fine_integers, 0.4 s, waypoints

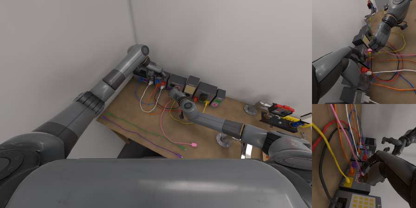R 584 -145 904, 80 -32 -51, 46 87 17, 2, tips 16 30 125, 25 62 126, 6 35 76, -12 33 68. L 633 -6 971, -3 -5 -100, -9 99 -5, 25, tips 18 -18 107, 27 -75 109, 6 -44 75, -13 -40 67. Base. Head 0 58. Camera 119 0 1486, 53 0 -85, 0 -100 0
58360,-14511,90391,6080,20149,-1105,194,1645,2985,12504,2480,6188,12647,560,3471,7642,-1245,3325,6783,63255,-639,97143,1393,-31038,734,2508,1769,-1763,10717,2652,-7470,10891,560,-4372,7466,-1311,-4036,6677,0,0,0,-14,10137

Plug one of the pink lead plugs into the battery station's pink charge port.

58316,-14629,90252,6714,20784,190,0,1625,3835,12416,2482,5893,12601,560,3533,7605,-1265,3349,6709,63257,-645,97138,1394,-31039,731,2522,1748,-1740,10743,2687,-7500,10885,560,-4411,7435,-1330,-4030,6615,0,0,4,-10,10135
